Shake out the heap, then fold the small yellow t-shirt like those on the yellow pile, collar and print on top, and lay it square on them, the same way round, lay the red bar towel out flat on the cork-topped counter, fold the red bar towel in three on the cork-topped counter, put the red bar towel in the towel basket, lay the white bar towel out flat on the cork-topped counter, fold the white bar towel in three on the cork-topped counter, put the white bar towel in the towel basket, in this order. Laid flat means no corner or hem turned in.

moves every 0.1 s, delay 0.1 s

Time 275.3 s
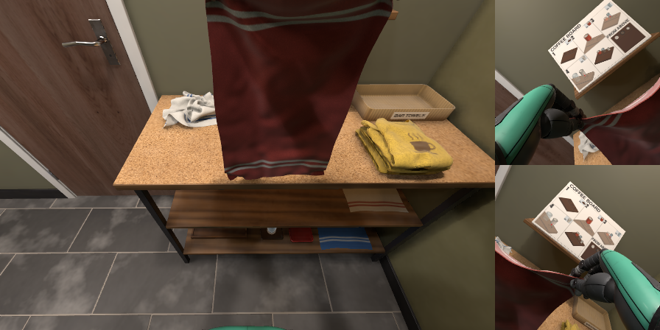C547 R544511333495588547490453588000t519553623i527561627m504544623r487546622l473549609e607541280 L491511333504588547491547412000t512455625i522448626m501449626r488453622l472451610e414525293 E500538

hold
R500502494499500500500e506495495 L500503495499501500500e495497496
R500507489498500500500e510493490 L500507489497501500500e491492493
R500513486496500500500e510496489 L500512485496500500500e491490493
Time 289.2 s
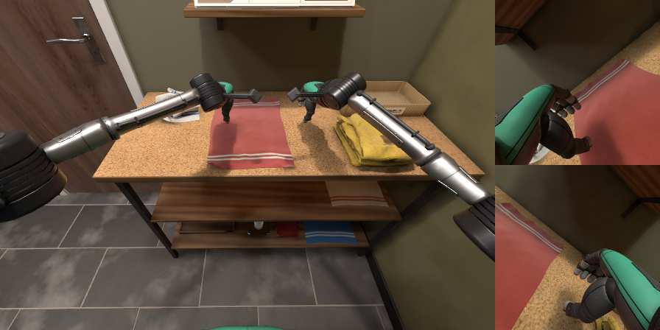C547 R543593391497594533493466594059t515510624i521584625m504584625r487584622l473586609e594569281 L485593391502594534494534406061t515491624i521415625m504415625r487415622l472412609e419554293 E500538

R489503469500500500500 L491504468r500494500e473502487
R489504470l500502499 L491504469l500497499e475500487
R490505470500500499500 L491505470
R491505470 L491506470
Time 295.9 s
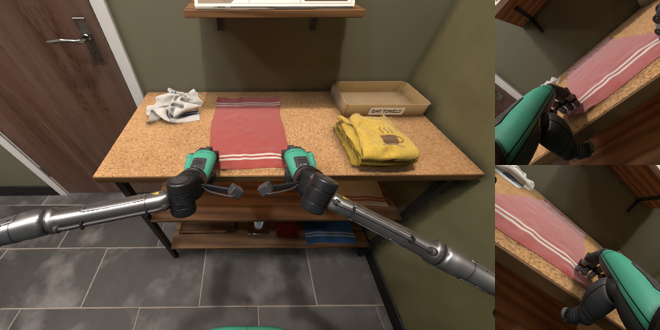C547 R528617352498590543495457590068t515506624i521589626m504589625r487589622l472591609e601583260 L476616351502591542495543410066t515493624i521413625m504412625r487412622l473410609e397566273 E500538

R500499499t500503500i500498500m500497500r500497500l500496501 L500500499t500497500i500503500m500503500r500503500l500504500
R500498497t500505500i500496500m500495500r500495500l500493501 L500499498t500494500i500505500m500505500r500505500l500506500
R500498496t500505500i500496500m500495500r500495500 L500499497i500505500r500505500l500506500
R500498496t500505500i500496500m500495500r500495500l500496500 L500499496t500495500i500505500m500505500r500505500l500506500
R500498497t500505500i500495500m500495500r500495500l500497500 L500499496t500496500i500505500m500505500r500505500l500506500
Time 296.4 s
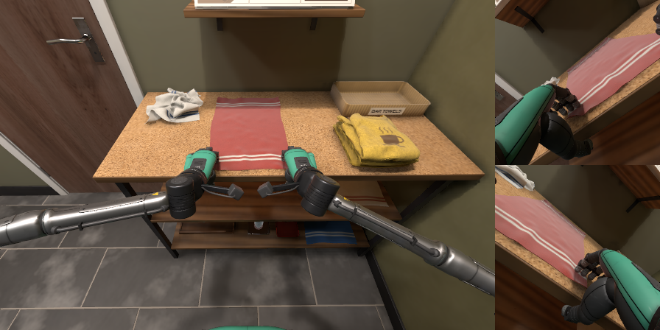C547 R528616351498590543495457590061t515510624i521585626m504585626r487585622l472584610e602583259 L476616350502591542495542410058t515489624i521417625m504414625r487416622l473416609e396566273 E500538

R500498497m500495500r500495500l500497500 L500498497t500496500i500505500m500505500r500505500l500506500
R500499497t500504500i500495500m500495500r500495500l500496500 L500498497t500496500i500505500m500505500r500505500l500506500
R501499497t500504500i500495500m500495500r500495500 L500498497t500497500i500505500m500505500r500505500l500506500
R501498496t500504500i500495500m500495500r500495500l500497500 L500498496t500496500i500505500m500505500r500505500l500505500
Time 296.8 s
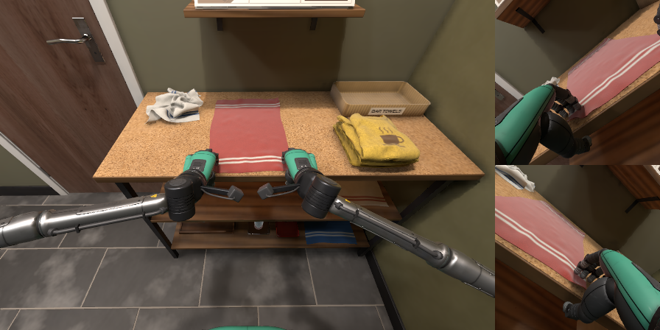C547 R528616350498590543495457590050t515515624i521580626m504580626r488579622l472580610e602583259 L476615349503591542495542410049t515484624i521422625m504419625r487422622l473424609e396566272 E500538

R500498496t500504500i501495500m500494500r500495500l500496500 L500498496i500505500m500505500r500505500l500505500
R499498496t500504500i501494500m500494500r500495500 L500498497t500496500i500505500m500505500r500505500l500505500
R500498497t500504500i500494500m500494500r500495500l500496500 L500498497t500496500i500505500m500505500r500505500l500505500
R500498497t500504500i500494500m500494500r500495500l500496500 L500498497t500496500i500505500m500506500r500505500l500505500e499497501
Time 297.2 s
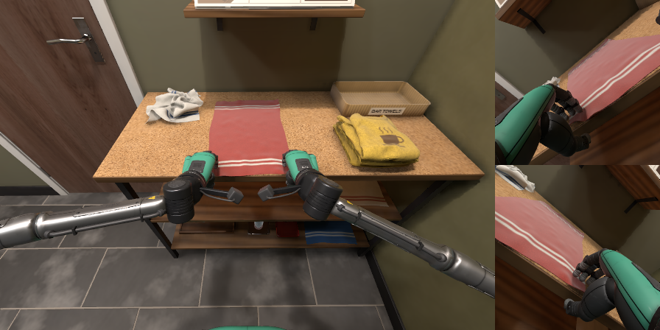C547 R528615348498590543495457590039t515519624i521573626m504573626r488572622l472576610e603583258 L476615347502591542495542409039t515480624i521428625m504425626r487429622l473430609e395566272 E500538

R500499496t500504500i500494500m500494500r500495500l500496500 L500498497t500496500i500505500m500506500r500505500l500505500e499497501
R500499496t500504500i500494500m500494500r500495500l500496500 L500498496t500496500i500505500m500506500r500505500l500505500e499498500
R500498497t500504500i500494500m500494499r500495500l500495500 L500499496t500496500i500505500m500506500r500505500l500505500
R500498497t500504500i500494500m500493499r500495500l500495500 L500499497t499496500i500505500m500506499r500505500l500505500
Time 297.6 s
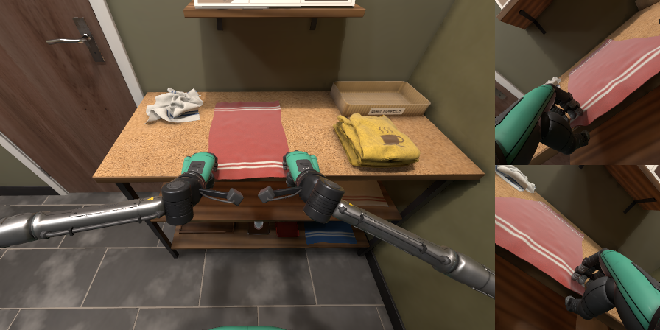C547 R528614347498590543495457590026t515525624i521565626m504566626r488565622l472570610e604583257 L476614345503591542495542410026t516475624i521435625m504432626r487436622l472438609e395565272 E500538

R500499497t500505500i500494500m500494500r500495500l500494500 L500499497t499496500i500505500m500506499r500505500l500505500
R500498497t500505500i500494500m500495500r500495500l500494500 L500498496t500496500i500505500m500506500r500505500l500505500
R500498496t500505500i500494500m500494500r500495500l500494500 L500498496t500495500i500505500m500505500r500505500l500505500
R500499497t500505500i500493500m500494500r500495500l501494500 Lt500495500i500506500m500505500r500505500l500505500
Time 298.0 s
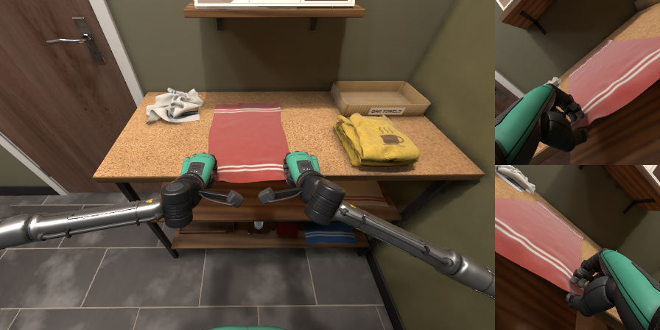C547 R528613345498590543495457590013t515530624i521557626m504559626r488559622l472563610e604583257 L476613344502591542495542409015t515470624i521441626m504438626r487442622l472444609e394565271 E500538

R500499498t500505500i500493499m500494499r500494500l501494500 L500499499t500495500i500506500m500506500r500505500l500505500
R500499498t499505500i500492498m500493499r500494500l500494500 L500499499t500495500i500506500m500506500r500505500l500505500
R500500498t499505500m500494499r500494500l500494500 Lt500495500i500507499m500506499r500505500
R500499499t500506500m500495500r500494500l500494499 L500500499t500495500i500507498m500507499r500505500
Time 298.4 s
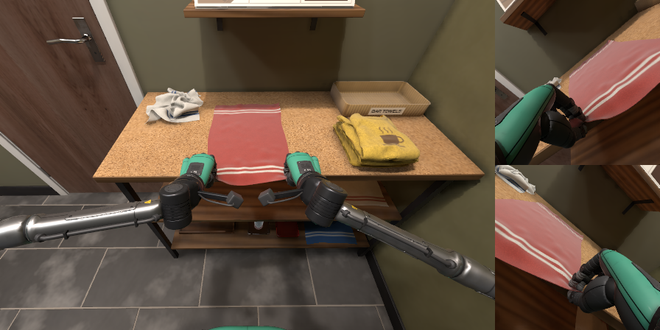C547 R528613344498590543495457590001t515535625i521550625m504552625r487552622l472555610e604582256 L476613343502591542495542410004t515464624i521447626m504444626r487448622l472450609e394564271 E500538

R500499499t500507499m500496500l500495499 L500500499t500494500m500507499r500504500
Rt500508499 L500500499m500507499
Rt501516495i499493498m500496498 Lt501485495i499509497m501505497
Rt503528488i498486494m501492495 Lt503472488i498516493m501506496
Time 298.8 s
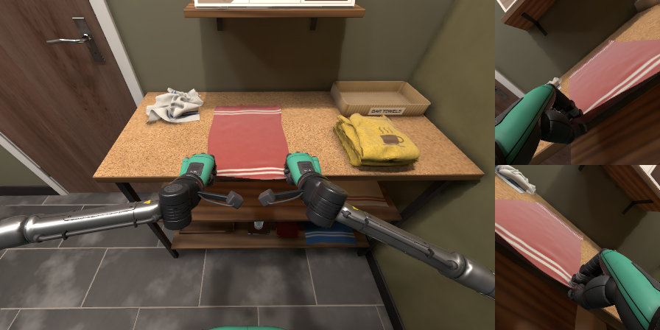C547 R528612344498590542495457590000t515536626i522550625m504550626r487547622l472550609e605582256 L476612343502591542495542409000t515463626i521449626m503450626r487453622l472451609e394564271 E500538

Rt505538481i497480491m501489494 Lt504463481i497522489m501508495
hold
hold
Rt504535482i497480490m503490495
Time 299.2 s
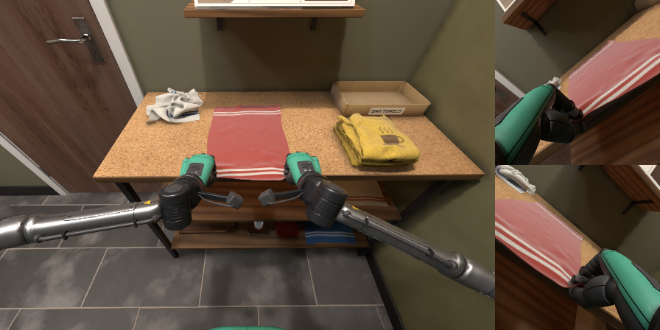C547 R528612344498590543495457590000t515540625i522549625m502547625r487547622l472549609e605582256 L476613343502591542495542409000t514459624i521450626m504451624r487453622l472451609e394564271 E500538

hold
hold
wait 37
R500500500 L500499500
R500496499498500500500 L500495499499500500500
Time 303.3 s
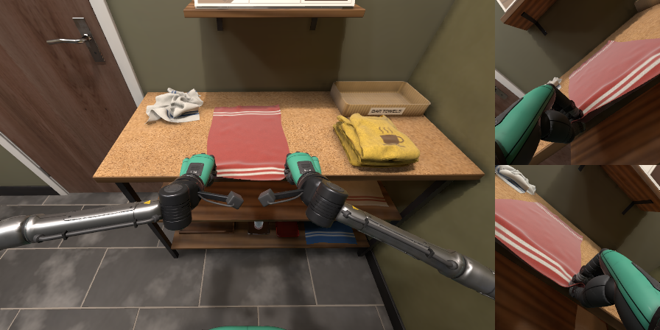C547 R528612344498590543495457590000t515541624i521550626m502547625r487547622l472549609e605582256 L476612343502591542495542409000t514459624i522450626m503451624r487453622l472451609e394564271 E500538

R500490498497500500500 L500490498497500500500
R500484496496500500500 L500485496496500500500
R500480495495500500500 L500481495495500500500t505468483i497521490
R499479495494500500500e502491510 L500479495494500500500
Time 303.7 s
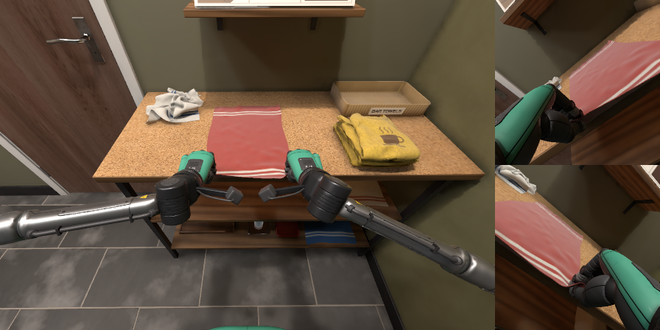C547 R529608342498592538495462592000t515541624i521551626m502547625r487547622l472549609e605580258 L476608341502592538495538408000t514458624i522450626m503451624r487453622l472451609e393562271 E500538

R499479495494500500500 L500479496494499501500
R500479495494500500500 L501479496494500501500
R500479495494500500500 L501479496494500500500
R499479496494500499500 L500478496494500500500e499487505
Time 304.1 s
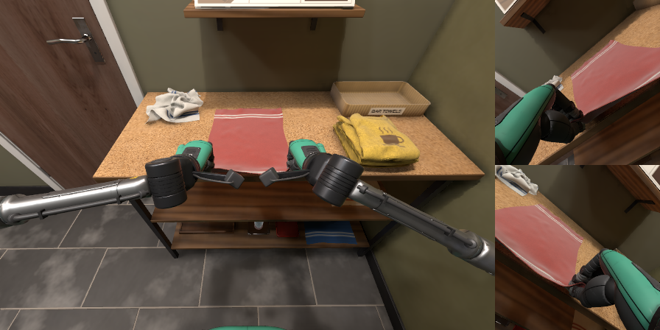C547 R528600340498595531495469595000t515541624i521551626m502547625r487547622l472549609e605578261 L476600339501595531495531405000t514458624i521450625m503451624r487453622l472451609e393559273 E500538

R499479496494500499500 L500478496495500500500e500487506
R500479496494500500500 L500479496495500500500
R500479496494500500500 L500480496494500500500
R500482497495500500500 L500482497495500500500
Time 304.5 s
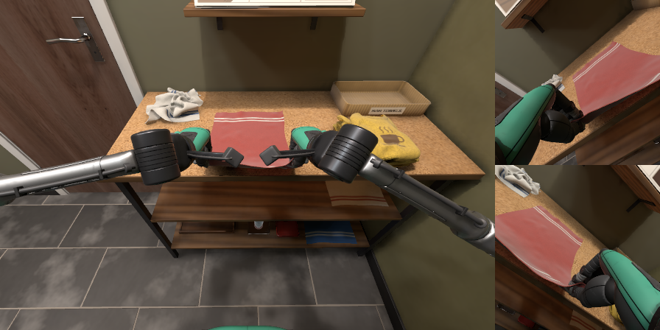C547 R529590338499598521494479598000t515541624i521551626m502547625r487547622l472549609e603575267 L476590337501598522495522403000t514458624i521450625m503451624r487453622l472451609e392552275 E500538

R500488497497500500500 L500488498497500500500
R500494498 L501494499
R500498500499500500500 L500498499499500501500
hold
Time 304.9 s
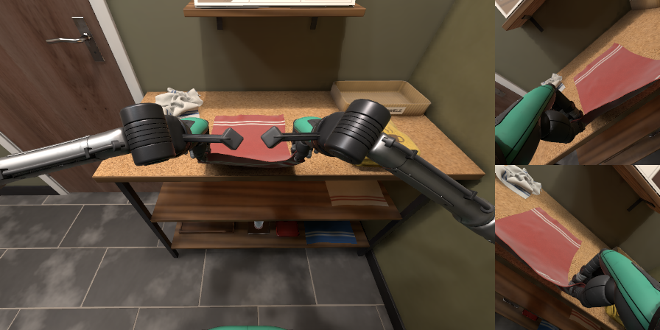C547 R528585337499598518494482598000t515541624i521551626m502547625r487547622l472549609e603574269 L476586336501598518495518402000t514458624i521450626m503451624r487453622l472451609e393551276 E500538

hold
hold
hold
hold
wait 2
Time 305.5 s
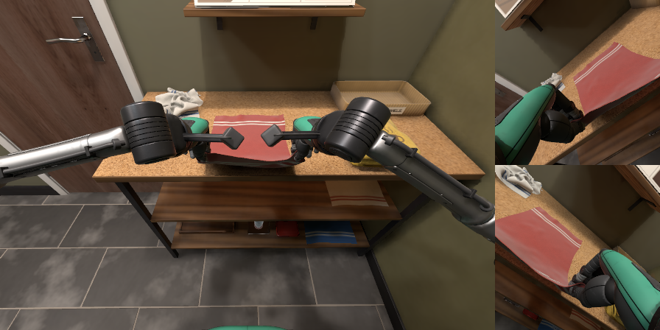C547 R528586337499599517494483598000t515541624i521551626m502547625r487547622l472549609e602574269 L476586336501598517495517402000t514458624i521450626m503451625r487453622l472451609e393551276 E500538

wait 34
R500498505 L500498506499499500500
R500497512498500500500 L500497512
R500497518497500500500 L500497519498500500500
R500498521497500500500e492494512 L500498522497500500500
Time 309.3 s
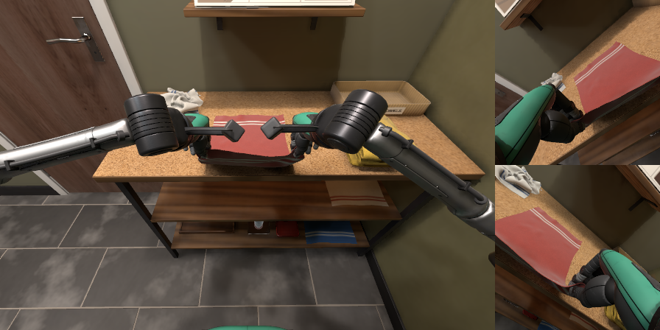C547 R528585341499599515494485599000t515541624i521551626m502547625r487547622l472549609e600573272 L476585341500599515495515401000t514458624i521450626m503450625r487453622l472451609e394551278 E500538

R500498523497500500500 L500498523497500500500
R500499522497500500500 L500499522497500500500
R500501521497500500500 L499501521497500500500
R500503521497500500500 L500503521498500500500e508497508
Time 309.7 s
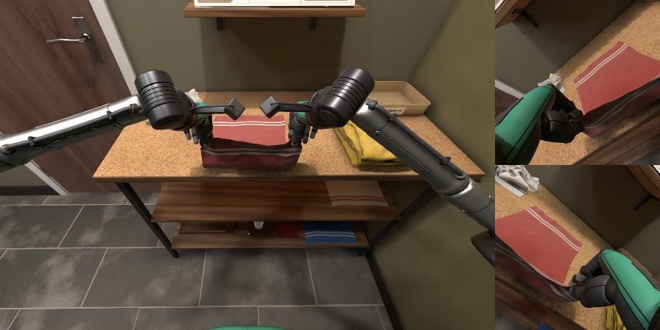C547 R528585351499600510494490599000t515541624i521551626m502547625r487547622l472549609e596572277 L476585350500600510495510401000t514458624i521450626m503450625r487453622l472451609e398551282 E500538

R500507521498500500500 L500507521498500500500
R500511520498500500500 L499510521498500500500
R500513519 L500513519498500500500
R500514518499501500500 L500514518
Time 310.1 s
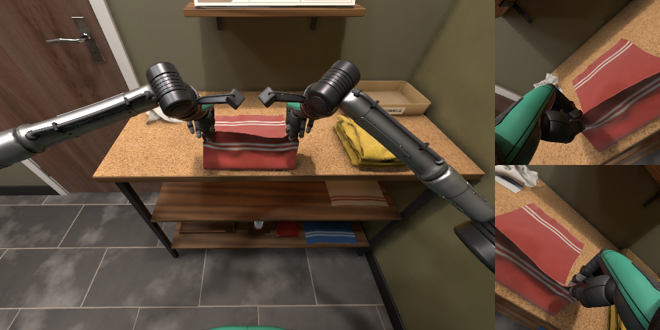C547 R528589360500600506494494600000t515541624i521551626m502547625r487547622l472549609e592571280 L476589359500600506495506400000t514458624i521450626m503450625r487453622l472451609e403551285 E500538

R500515517499501500500 L500515517499500500500
R500515516499500500500 L499515516499500500500
R500516515 L500516515499500500500
R501517514499500500500 L499517514
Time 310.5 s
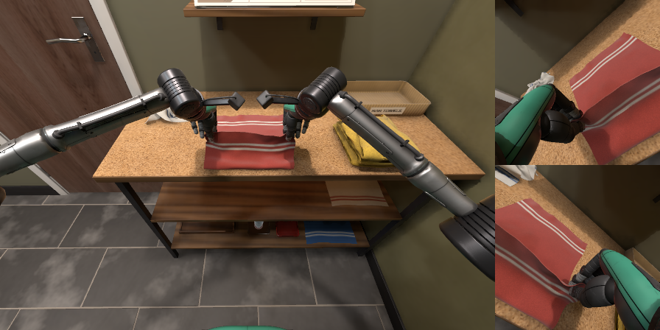C547 R528595367500600504494496600000t515541624i521551626m502547625r487547622l472549609e589572282 L476595366500600504495504400000t514458624i521450626m503450625r487453622l472451609e406553287 E500538

R500518513 L500519512
R500519511 L500519511
R500520509 L500519510500500500500
R500519508 L499519508
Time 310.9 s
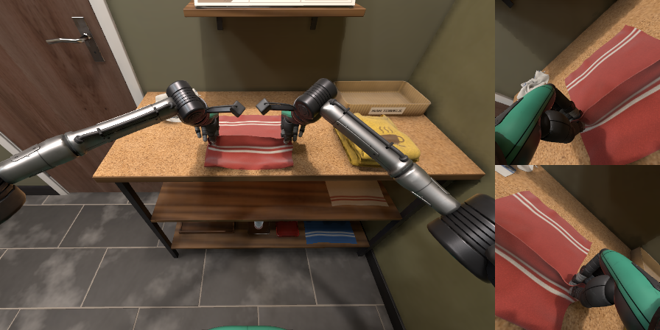C547 R528605372500600503494497600000t515541624i521551626m502547625r487547622l472549609e585574283 L476605372500600503495503400000t514458624i521450626m503450625r487453622l472451609e410556288 E500538

R501516506 L500516506e505503501
R500512503 L500512503e503501501
R500506501 L499506501
hold
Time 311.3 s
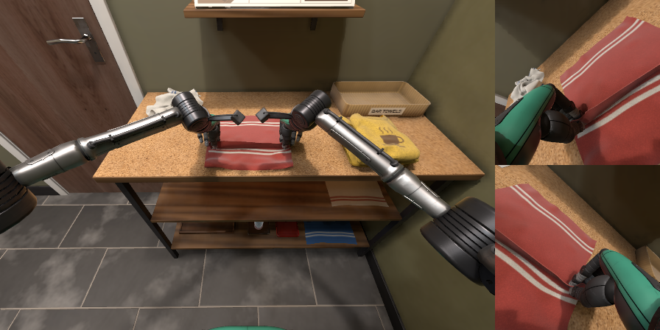C547 R528610375500600503494497600000t515541624i521551626m502547625r487547622l472549609e584575283 L476610374500600503495503400000t514458624i521450626m503450625r487453622l472451609e412558289 E500538

hold
hold
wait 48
R500500501502500500500m503491495 L501499501502500500500
R500500502504500500500t503524488i499487494m502498497r499505500l499504501 L501499502504500500500t504478489i498512494m501502497r499495501l499495501
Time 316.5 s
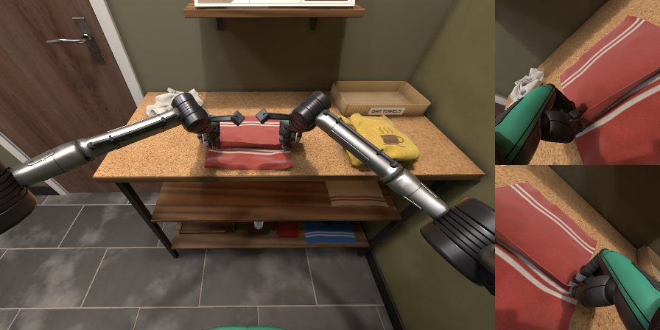C547 R528610375500600504495496600000t515541624i521551626m502547625r487547622l472549609e584575283 L476610374500600504495504400000t514458624i521450626m503450625r487453622l472451609e412558289 E500538

R500500502505500500500t501501497i500505500m501511500r499513501l498515502 L500500502505500500500t502500497i500493500m501489500r500487501l498486501
R500500504505500500500t500483500i500517500m500519501r500521501l500521501 L500500503505500500500t501518501i500482501m501484501r499478500l500480501
R500499506505500500500t500479501i499520500m501519501r500519500 L500500506505500500500t501523501i500480499m501480501r500484499l501480499
R500499507505500501500t500480501i499517499m501514499r501512499 L500499507505500499500t501521502i500483499m500486501r501493499l502488499
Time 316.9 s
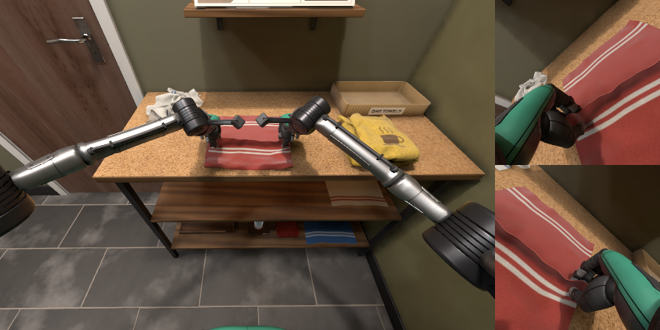C547 R528610376500599511494489599012t515534624i521561626m503561626r487563623l471566610e585576282 L476610375500599511495511401013t515466623i521438626m504438625r487436622l471435610e411559288 E500538

R500499509505500501500t500492500i499507499m501508499r501506499l501506499 L500499508505500499500t500509500i500493499m500493500r501494499l501494499
R500499510505500500500l501504499 L500498510505500500500t500502500i500499500
R500498511505500500500 L501498511505500500500t500499500r500496500
R499498512505500500500e499497503 L501498512505500500500m500501500
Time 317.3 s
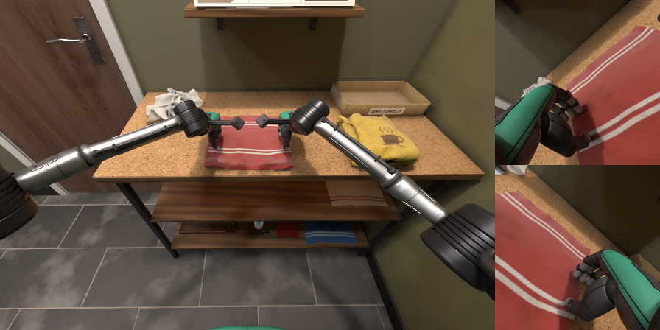C547 R528609381499598518494482598036t515521624i521572625m504572625r488572622l472574609e584577281 L476609380501598519495519402037t515479624i521428625m504428625r488428621l472426609e412560288 E500538

R500498512505500500500 L500499511505500500500
R500498510505500500500 L500498510505500500500
R500498508505500501500 L499498508505500500500
R500498506506500501500 L500497506505500499500
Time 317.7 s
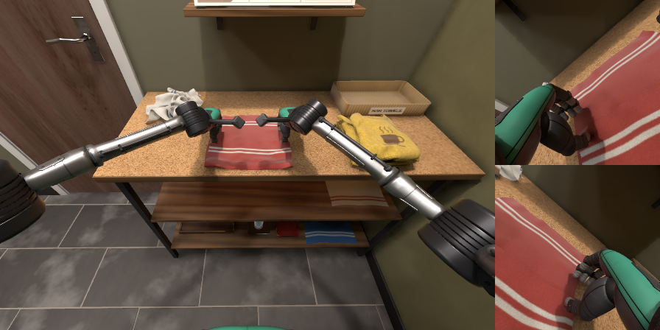C547 R528608386499597526494474596036t515521624i520572625m504572625r488572622l473574609e583576282 L476608385501596526495526404035t515478624i521428625m504428625r488428621l472426609e413561288 E500538

R500496504506500500500 L500496504505500499500
R501493502505500500500 L500493502505500500500
R501488500 L500488500
R500483497 L500483497e495492500
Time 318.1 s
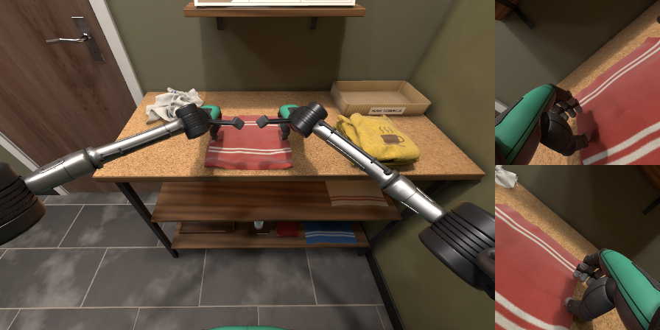C547 R528606388498595532494468594036t515521624i520572625m504572625r488572622l473574609e583577282 L476606387502595532495532405035t515478624i521428625m504428625r488428621l472426609e413561288 E500538

R499479490 L500479490e491490498
R500478481 L500479481e486492495
R500482471 L500482471e482495491
R499487466 L501487466500500500500e482497489
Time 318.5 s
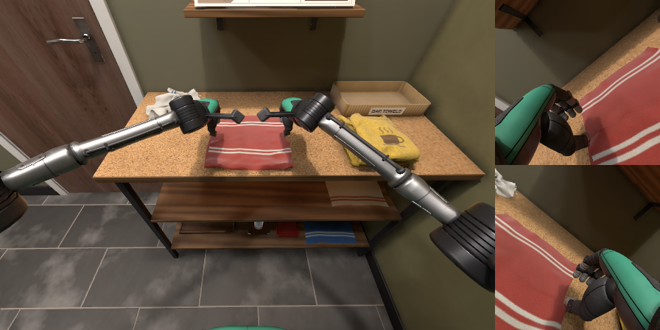C547 R528597380498594533495467594036t515521624i520572625m504572625r488572622l473574609e589576279 L476597379502594533495533406035t515478624i521428625m504428625r488428622l472426609e407558286 E500538

R500493477 L501493477
L500498492
R500501500
hold
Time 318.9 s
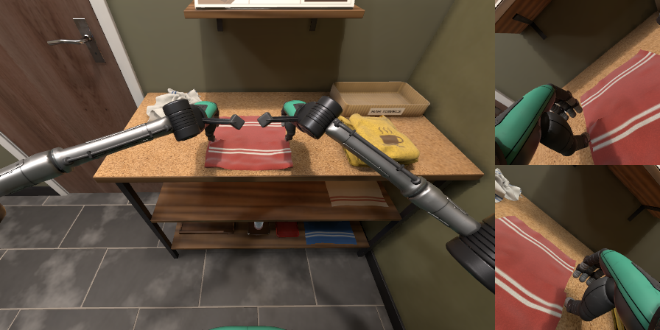C547 R528596374498595532495468594036t515521624i520572625m504572625r488572622l473574609e591576277 L476596373502594533495533406035t515478624i521428625m504429625r488428622l472426609e404557284 E500538

hold
hold
R500499499
R500499499 L501500499
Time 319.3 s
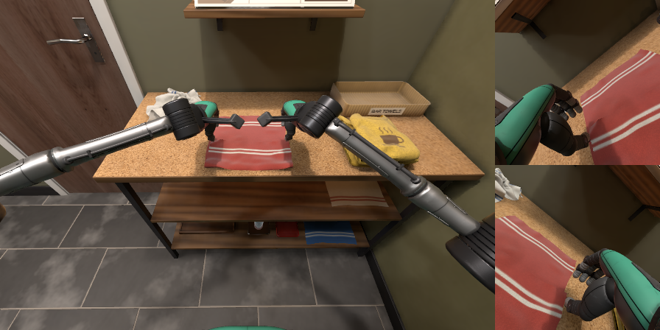C547 R528595374498595532495468594036t515521624i520572625m504572625r488572622l473574609e591576277 L476595373502595533495533406035t515478624i521428625m504429625r488428621l472426609e404557284 E500538

hold
L500499499
hold
hold
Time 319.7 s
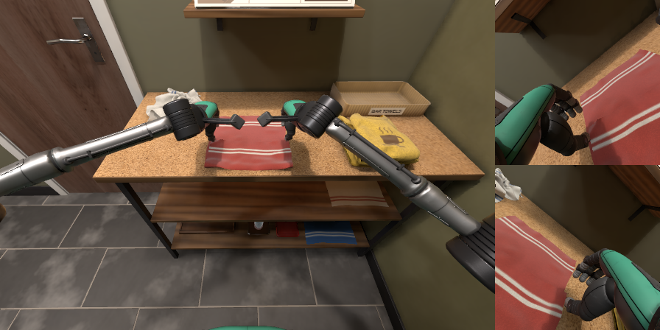C547 R528595374498595532495468594036t515521624i520572625m504572625r488572622l473574609e592576277 L476595373502595533495533406035t515478624i521428625m504429625r488428621l472426609e404557284 E500538

R501501491502500500500t500494500i501506500m500506500r500507500l500506500 L500501492502500500500t500506500i500494500m500493500r500494500l500494500
R501502482504500500500t500488500i501512500m500512500r500512500l500511500 L499502482503500500500t500512500i500488500m500488500r500488500l501491500
R500503475505500500500t500486500i500514500m500514500r500513500l500514500 L499504474504500500500t500516500i500484500m500484500r500486500l500485499
R500505471505500500500r500510500 L499506471505500500500t500511500i500489500r500489500
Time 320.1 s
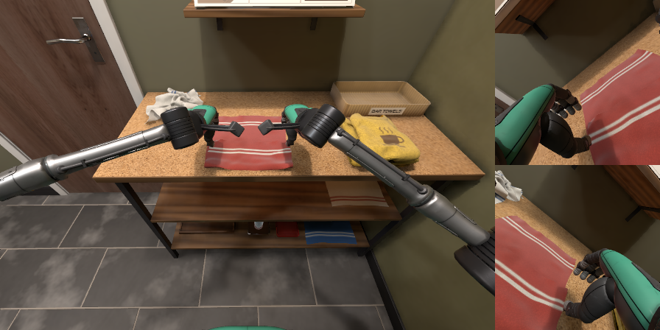C547 R528596367498593537495463593057t515511624i521583625m504583625r488583622l472586609e595578272 L476596366502593537495537407057t515489624i521417625m504417625r487417622l473416609e401559280 E500538

R500508471504500500500 L499509472504500500500
R500510475503500500500r500502500 L499510476504500500500l500499500e490504489
R500511481502500500500 L500511480
R500512485e507502490 L500512484501500500500
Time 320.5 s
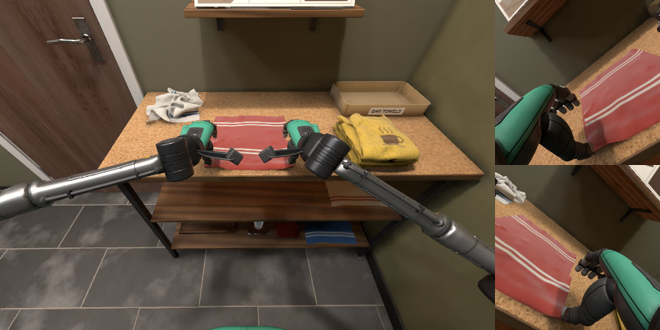C547 R528600357497591542495458591066t515506624i521587625m504587625r488588622l472590609e600581264 L476600356502591542496542409068t515495624i521412625m504411625r487411622l472410609e396561275 E500538

R500515488501500500500e505502491 L499515488
R500518490e503504491 L500518490l500499500
R500519493e501504492 L500519493
R500518496 L500519496
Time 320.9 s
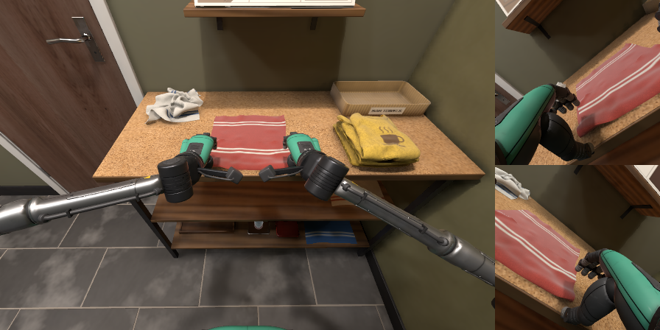C547 R528606352497590543495457590066t515506624i521587625m504587625r488588622l472590609e602582261 L475606352502591542496542410068t515495624i521412625m504411625r487411622l472409609e395563273 E500538

R500516498 L500516498
R500514499 L501514498
R500512499 L500512500
R500510500 L500510500
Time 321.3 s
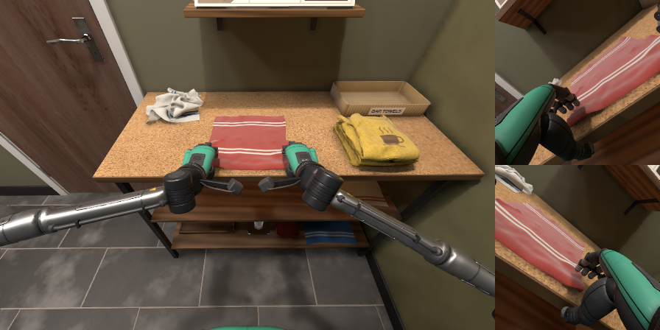C547 R528613352497591542495457590066t515506624i521587625m504587625r488588622l472590609e601584259 L476613351502591542496542410068t515495624i521412625m504411625r487411622l472409609e396566272 E500538

R501507500 L500507499
R500504500 L500504500
R500502500 L500502500
hold
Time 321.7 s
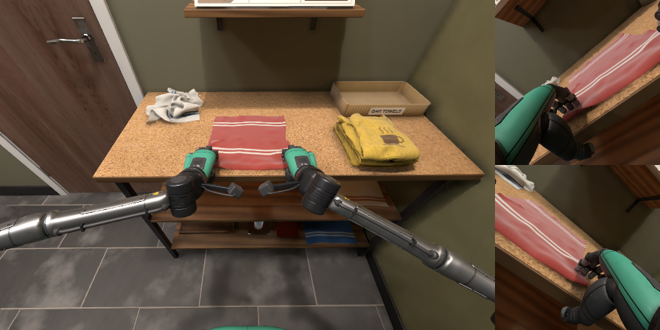C547 R528616352497590542495457590066t515506624i521587625m504587625r488588622l472590609e601585258 L475616351502591542496542410069t515495624i521412625m504411625r487411622l472409609e397568272 E500538

hold
Lm500501500
hold
hold
L500501501
R500500500
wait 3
R500499499t500506500i500494500m500495500r500495500l500495500 L500500499t500494500i500506500m500505500r500505500l500505501
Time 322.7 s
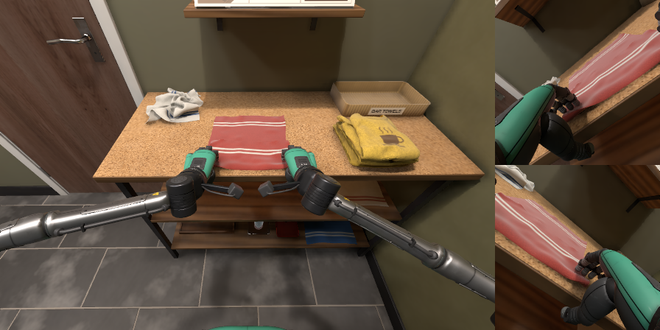C547 R528616352497590542495457590066t515506624i521587625m504587625r488588622l472590609e601585258 L475616351502590543496543410068t515495624i521412625m504411625r487411622l472409609e397568272 E500538

R500499498l500491500 L500500497
R500498497t500506500i500494500m500495500r500495500l500496500 L500499497t500494500r500505500l500505500
R500498496t500505500i500495500m500495500r500495500l500497500 L499499496t500495500i500505500m500505500r500505500l500504500
R500498496m500495500r500495500l500498500 L500499496i500505500m500505500l500504500
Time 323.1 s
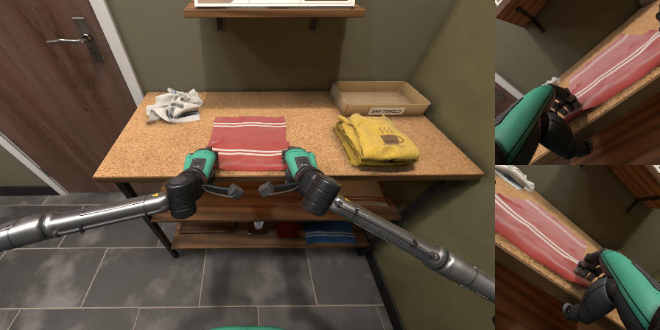C547 R528616351497590543495457590054t515512624i521581625m504583625r488583622l472583609e601585258 L475616350502590543496543410058t515489624i521416625m504414625r487417622l472415609e397568271 E500538

R500499497t500504500m500499500r500494500l500495500 L500499497m500505500r500503500
Rt500514499i500493500m500497500r500495500l500495500 Lm500505500
Rt500503500i500498500m500499500r500498500l500498500 Lt500493500i500504500m500502500r500504500l500504500
R500499500t500497500i500501500m500498500r500502500l500502500 Lt500499500i500501500m500502500r500501500l501500500
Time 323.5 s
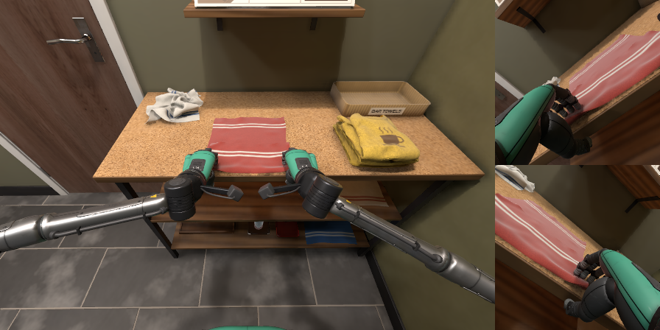C547 R528615350497590543495457590040t515522624i521576625m504579625r488576622l473577609e601585257 L475615349502590543496543410050t515485624i521421625m504418625r488421622l472419610e396568271 E500538

Rt500493500 Lt500496500i500503500r500503500l500503500
Lt500503500i500499500m500503500r500498500l500498500
R500500499t500503500i500498500m500497500r500497500l500498500 L500500499t500499500i500503500r500503500l500501500
R500499496t500505500i500495500m500495500r500495500l500496500 L500500497t500496500i500505500m500505500r500505500l500503500
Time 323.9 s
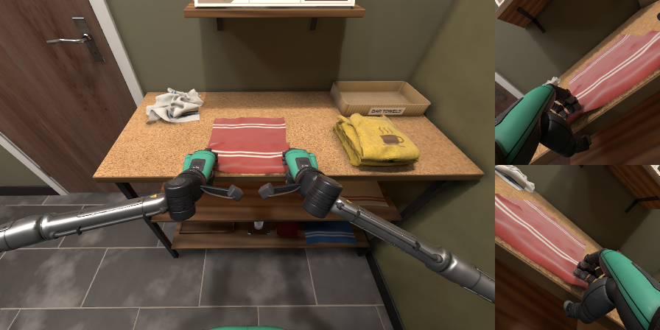C547 R528615350497590543495457590046t515516624i521578625m504578625r488578622l472579609e602585257 L475615349502590543496543410049t515483624i521421625m504419625r488422622l472420610e396568271 E500538

R500499494m500495500r500495500l500496500 L500500495t500496500m500505500
R500499494t500504500i500496500m500495500r500495500l500496500 L500499495t500496500i500505500m500505500r500505500l500504500
R500499496i500496500m500495500r500495500l500496500 L500499496t500497500i500505500m500505500r500505500l500504500
R500498497t500503500i500496500m500495500r500494500l500496500 L500499497t500497500i500505500m500505500r500505500l500504500
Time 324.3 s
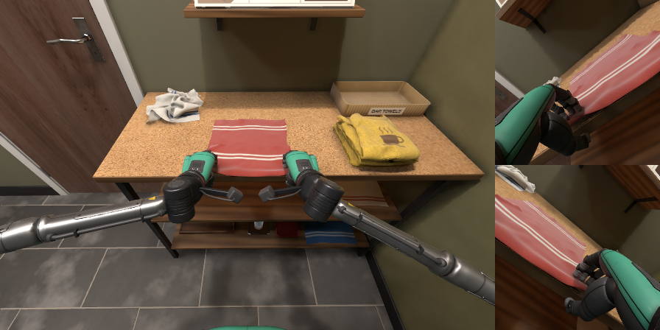C547 R528615347497590543495457590035t515522624i521572625m504573625r488571622l472574609e602585256 L475615347502590543496543410039t515479624i521426626m504423625r488429622l472425610e395568270 E500538

R500498497t500503500i500496500m500495500r500494500l500495500 L500499497t500497500i500505500m500505500r500505500l500504500
R500499496t500503500i500496500m500495500r500494500l500495500 L500499496t500496500i500506500m500505500r500505500l500505500
R500499496t500503500i500496500m500494499r500494500l500495500 L500499496i500506500m500505500r500505500l500505500
R500498497t499503500i500496500m500494499r500494500l500495500 L500499496t500496500i500506500m500506500r500505500l500505500
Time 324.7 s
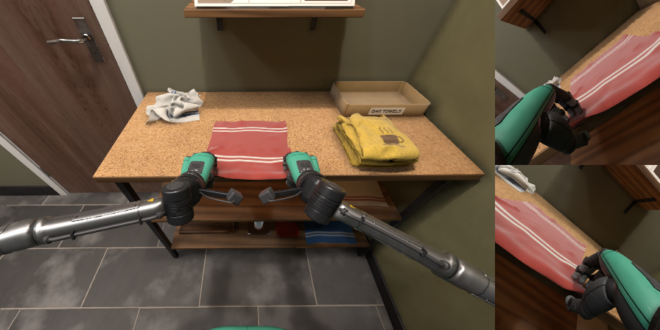C547 R528614346497590543495457590027t516525624i521567625m504567626r488563622l472568609e603585255 L475614346502590543496543410030t516475624i521432626m504428626r488435622l472431610e395568270 E500538

R500498497t499503500i500496500m500495500r500494500l500494500 L500499497t499496500i500507500m500506500r500505500l500506500
R500498497t500504500i500496500m500496500r500494500l500494500 L500499497t499496500i500507499m500506499r500506500l500506500
R500498497t500504500i500496500m500495500r500494500l500494500 L500499497t500496500i500508499m500506499r500506500l500506500e498496501
R500498497t500504500i500496500m500495500r500494500l500494500 L500499497t500496500i500508499m500506500r500506500l501506500
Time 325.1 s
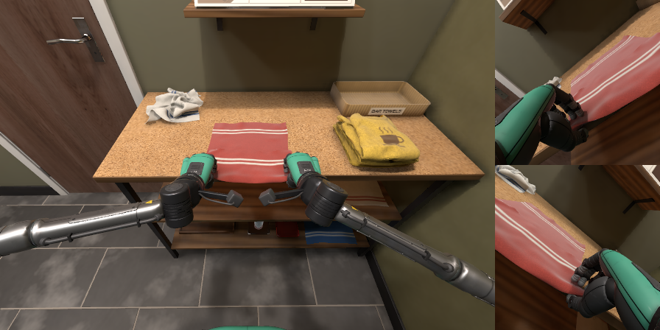C547 R529613345497591542495457590017t515529624i521562625m504561625r488556622l472561609e603584255 L475614344502590543496543410019t515470624i521438626m504434625r488442622l472438610e394567270 E500538

R500498497t500504500i500496500m500495500r500494500l501494500 L500499497t500496500r500506500l501506500
R500499497t500504500i500496500m500495500r500494499l501494500 L500499497t500496500i500506500m500505500r500506500l500506500
Rt500504500i500495500m500494500r500495499l500494500 L500499497t500495500i500506500m500506500r500506500l500506500
R500499499t500505500i500495500m500494500l500494500 Lt500495500i500507500m500506500r500505499l500506500
